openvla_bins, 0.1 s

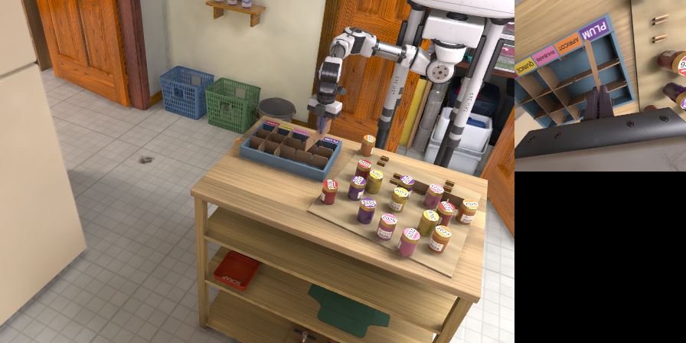R 231 -152 1546, -5 79 60, 82 38 -43, 1. Base. Camera 1783, 6 -79 -60

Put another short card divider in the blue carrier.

116 128 135 128 121 123 1 128 128 128
